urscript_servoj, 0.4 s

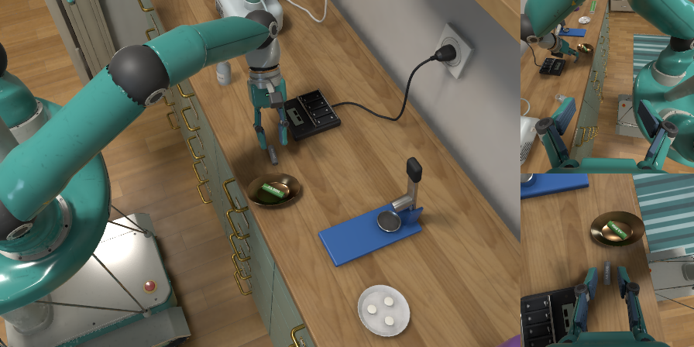R joints -17 55 65 135 -85 131, 599 -164 61, -8 -49 -87, -99 15 1, 33. L joints 2 -13 117 30 71 81, 357 146 286, 12 -75 -65, -99 -10 -6, 96. Torso joints 529. Camera 327 -723 903, 21 49 -84, 92 -40 0
servoj([-0.2985, 0.9646, 1.1264, 2.3613, -1.4912, 2.2827]) # right
rq_move(168) # right
servoj([0.0428, -0.2265, 2.0482, 0.5322, 1.2425, 1.4144]) # left
rq_move(0) # left
set_torso([0.529])

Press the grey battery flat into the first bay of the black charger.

servoj([-0.3018, 1.0035, 1.0636, 2.3759, -1.5298, 2.3093]) # right
servoj([0.0442, -0.2250, 2.0472, 0.5331, 1.2439, 1.4129]) # left
